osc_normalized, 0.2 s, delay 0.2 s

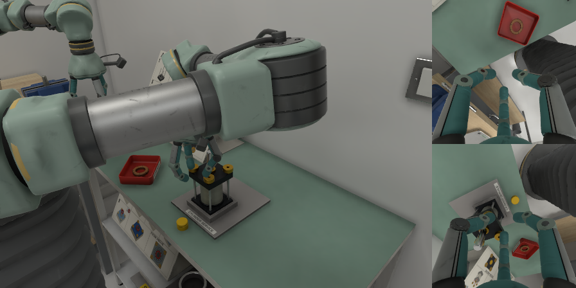R 448 -112 159, 0 0 -100, -55 84 0, 37, tips 0 -26 147, 23 13 146, -23 14 146. L 410 259 219, -1 0 -100, 0 -100 0, 34, tips 0 25 146, 21 -13 147, -22 -13 147. Base. Camera 81 -571 566, 60 63 -50, 71 -70 -3

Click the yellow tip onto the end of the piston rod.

[-0.046, 0.021, -0.154, -0.002, 0.001, -0.037, 0.47, 0.000, 0.000, 0.000, 0.000, 0.000, 0.000, 0.000, 0.000, 0.000, 0.000, 0.000, 0.000, 0.000, 0.000, 0.000, 0.52, 0.000, 0.000, 0.000, 0.000, 0.000, 0.000, 0.000, 0.000, 0.000, 0.000, 0.000, 0.000]
